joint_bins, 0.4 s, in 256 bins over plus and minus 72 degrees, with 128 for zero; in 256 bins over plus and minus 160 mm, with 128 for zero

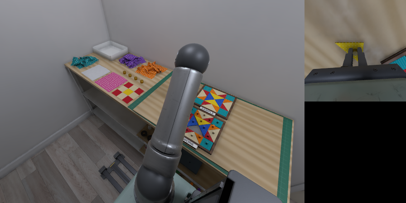R joints 77 40 11 93 -9 48 -29, 236 -526 852, 0 0 -100, -56 -83 0, 12. Torso joints 474. Base. Camera -18 86 1486, 43 -54 -72, -79 -62 0

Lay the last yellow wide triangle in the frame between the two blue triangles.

136 112 128 146 131 125 122 0 128 128 128 128
